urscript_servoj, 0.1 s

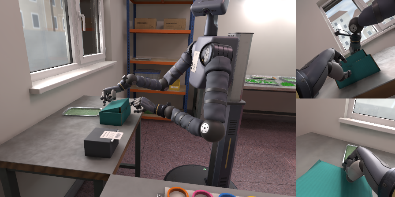R joints 36 13 -45 91 8 -57 67, 638 16 86, 25 47 -85, 97 -14 21, 0, tips 21 45 80, 17 48 125, 6 43 74, -10 40 66, -23 39 59. L joints 7 36 -63 116 -79 -50 105, 462 53 81, 82 -28 -50, -50 7 -86, 17, tips 15 -25 124, 15 -70 125, 6 -44 74, -10 -40 66, -22 -39 60. Torso joints 678. Base. Camera 368 1098 467, 1 -95 -30, -100 -2 2
servoj([0.6315, 0.2238, -0.7895, 1.5876, 0.1422, -0.9928, 1.1636]) # right
rq_move(255) # right
set_thumb([0.021, 0.045, 0.080]) # right
set_index([0.017, 0.048, 0.125]) # right
set_middle([0.006, 0.043, 0.074]) # right
set_ring([-0.010, 0.040, 0.066]) # right
set_little([-0.023, 0.039, 0.059]) # right
servoj([0.1301, 0.6287, -1.0917, 2.0259, -1.3849, -0.8775, 1.8314]) # left
rq_move(209) # left
set_thumb([0.015, -0.025, 0.124]) # left
set_index([0.015, -0.070, 0.125]) # left
set_middle([0.006, -0.044, 0.074]) # left
set_ring([-0.010, -0.040, 0.066]) # left
set_little([-0.022, -0.039, 0.060]) # left
set_torso([0.678])
set_base([0.000, 0.000, 0.0000])

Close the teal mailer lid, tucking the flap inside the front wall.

servoj([0.6717, 0.2191, -0.7609, 1.6725, 0.2926, -1.2098, 1.1620]) # right
servoj([0.0950, 0.7167, -1.0597, 2.0587, -1.4175, -0.9033, 1.8810]) # left
set_little([-0.021, -0.039, 0.060]) # left
